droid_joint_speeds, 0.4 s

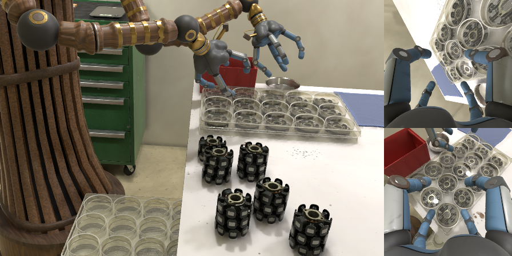R joints 2 57 -80 77 70 -47 111, 631 375 986, 3 71 -70, 72 -50 -48, 114, tips 0 -67 179, 66 0 179, 0 67 179, -67 0 179. L joints -3 29 64 103 14 -92 -15, 675 638 992, 73 2 -69, -48 -70 -53, 113, tips 0 67 179, 66 0 178, 0 -66 179, -67 -1 178. Torso joints 462. Camera 1569 -694 1527, -64 62 -47, 68 73 5

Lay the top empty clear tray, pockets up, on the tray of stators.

[0.23, -0.02, -0.02, 0.26, -0.03, -0.12, 0.03, 0.41, 0.000, 0.000, 0.000, 0.000, 0.000, 0.000, 0.000, 0.000, 0.000, 0.000, 0.000, 0.000, 0.01, -0.09, 0.05, 0.23, 0.09, -0.19, 0.02, 0.42, 0.000, 0.000, 0.000, 0.000, 0.000, 0.000, 0.000, 0.000, 0.000, 0.000, 0.000, 0.000, 0.000]
